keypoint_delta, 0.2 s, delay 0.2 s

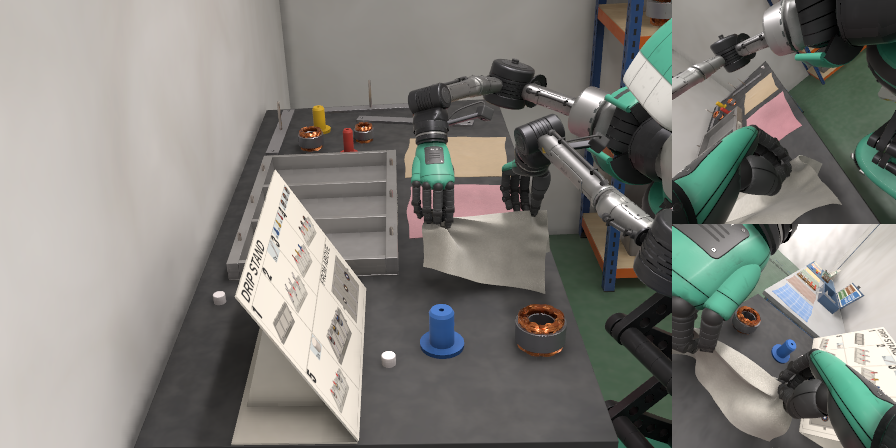R 149 698 1334, 1 100 -2, -5 -2 -100, 0, tips 17 54 118, 23 62 126, 4 51 123, -12 51 122, -28 53 109. L 313 695 1327, -1 100 0, -5 0 -100, 0, tips 17 -50 120, 21 -61 126, 4 -50 123, -13 -51 122, -28 -53 109. Base. Camera 845, -3 46 89, 100 7 0

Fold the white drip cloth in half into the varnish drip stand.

R500467500501499499501499499t503526482i497471487m501493497r500500500l500500500 L500467501501500500501500500t504469479i499529487m501507496r500499500l500500500
